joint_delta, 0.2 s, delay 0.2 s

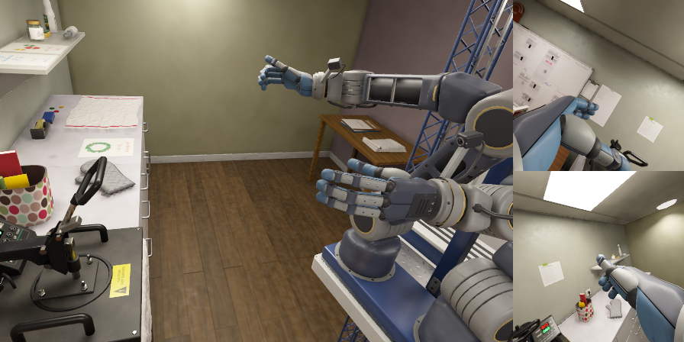R joints 95 -34 12 137 100 49 -36, 436 -384 1533, 94 -2 -34, 7 -97 25, 0, tips 54 80 67, 19 67 88, 4 71 93, -11 66 89. L joints -14 -33 -6 145 -36 -30 111, 525 7 1538, 46 -88 -4, -88 -45 -16, 81, tips 13 10 103, 18 -89 104, 3 -89 105, -11 -90 102. Torso joints 741. Camera 814 278 1738, -44 -75 -50, -89 44 11

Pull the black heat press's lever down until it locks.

R512561657507691483208500t500500500i500500500m500500500r500500500 L499500500499499501501500 T499
